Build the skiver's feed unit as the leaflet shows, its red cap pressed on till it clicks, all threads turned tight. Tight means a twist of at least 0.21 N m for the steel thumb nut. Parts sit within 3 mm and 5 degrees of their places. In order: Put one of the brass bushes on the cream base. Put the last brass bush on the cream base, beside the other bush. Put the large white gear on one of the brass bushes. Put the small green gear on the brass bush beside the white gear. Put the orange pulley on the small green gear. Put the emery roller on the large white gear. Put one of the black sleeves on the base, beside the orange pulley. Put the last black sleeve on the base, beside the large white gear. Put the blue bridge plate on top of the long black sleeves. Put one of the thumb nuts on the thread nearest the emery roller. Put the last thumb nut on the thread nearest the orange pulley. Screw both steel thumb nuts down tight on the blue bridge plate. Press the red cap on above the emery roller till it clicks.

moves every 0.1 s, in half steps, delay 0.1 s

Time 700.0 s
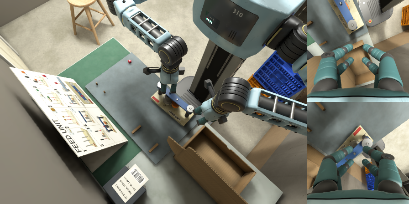C566 R516669345500600500490500599021t519481631i519519631m481518631r481481631e471618406 L547657309495599511591500540021t519518631i519481631m481482631r481518631e625609288

R601494414500452500500 L545452430510406507500
R595494421499456499500 L545452433509406508500
R581498433497462500500 L543452436507408510500
R559510451497472500500 L540456442506412508500
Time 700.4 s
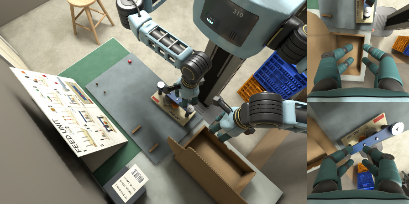C566 R532668331500600501465499594021t519481631i519519631m481518631r481481631e483617390 L555649297484598511558500581021t519518631i519481631m481482631r481518631e639610292

R538522467497482500500 L533462449505420510500
R521522484 L525482461502440507500
R508514494 L519502474502462504500
L511510488
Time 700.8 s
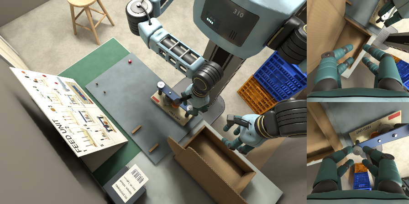C566 R537671327499600501458499591021t519481631i519519631m481518631r481481631e488618386 L559645290477597506525500597021t519518631i519481631m481482631r481518631e645610295

L506508497
L501502501
hold
hold
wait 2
